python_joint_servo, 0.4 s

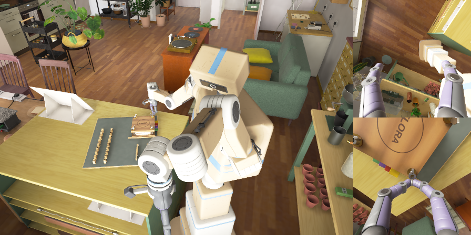R joints 21 30 53 55 32 -89 -20, 234 -692 111, 1 -3 -100, 34 -94 4, 0, tips 0 -8 146, 0 7 147. L joints 157 1 126 77 85 72 -57, 339 423 615, 0 0 -100, 0 -100 0, 126, tips 0 75 146, 0 -74 147. Torso joints 747. Base. Camera 371 775 1241, -16 -76 -63, -97 22 -1
right.servo_j([0.370, 0.517, 0.922, 0.962, 0.557, -1.545, -0.350])
right.gripper.move(0.000)
right.move_thumb(0.000, -0.008, 0.146)
right.move_index(0.000, 0.007, 0.147)
left.servo_j([2.738, 0.024, 2.204, 1.336, 1.478, 1.260, -0.998])
left.gripper.move(0.126)
left.move_thumb(0.000, 0.075, 0.146)
left.move_index(0.000, -0.074, 0.147)
torso.move(0.747)
base.move(0.000, 0.000, 0.000)

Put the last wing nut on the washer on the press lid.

right.servo_j([0.376, 0.513, 0.933, 0.940, 0.548, -1.519, -0.349])
right.move_thumb(0.000, 0.000, 0.141)
right.move_index(0.000, -0.006, 0.140)
base.move(0.000, 0.000, -0.001)
